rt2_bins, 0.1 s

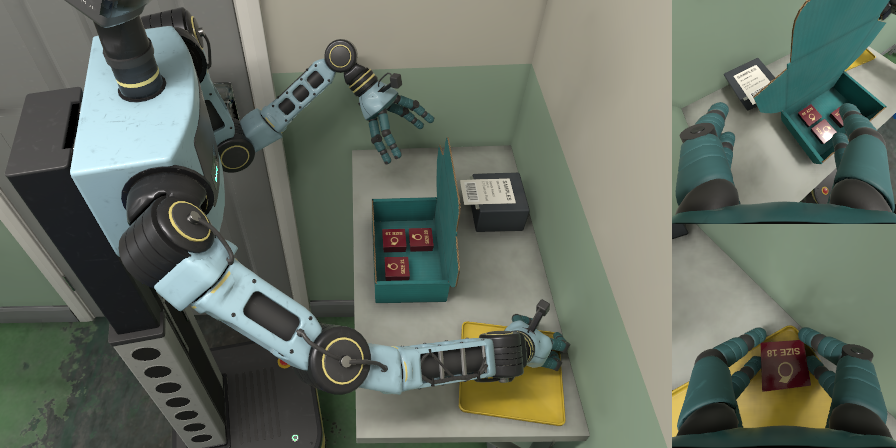R 672 -255 35, 63 37 -68, 59 -80 11, 32, tips 19 -26 130, 19 23 130, -19 32 131, -19 -32 131. L 507 168 217, 52 -56 -64, -72 -69 0, 112, tips 19 66 131, 19 -66 131, -19 -66 131, -19 66 131. Base. Camera 235 -720 1051, 7 63 -77, 98 -17 -5

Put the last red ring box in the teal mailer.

0 128 128 128 128 128 128 152 128 128 128 128 128 128 128 128 128 128 129 128 128 128 128 128 128 128 0 128 128 128 128 128 128 128 128 128 128 128 128 128 128 128
